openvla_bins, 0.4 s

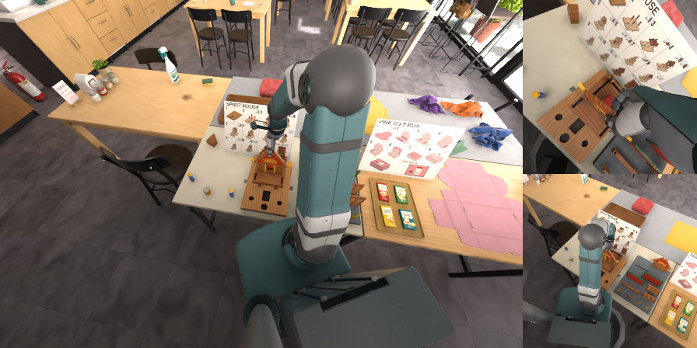R 40 -75 776, -5 92 38, 6 -38 92, 1, tips 19 59 116, 23 73 98, 5 75 105. Base. Head -17 58. Camera 864, 0 -53 -85

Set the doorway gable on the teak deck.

128 129 128 128 128 128 18 123 100 146 128 130 127 128 129 128 128 128 128 128 128
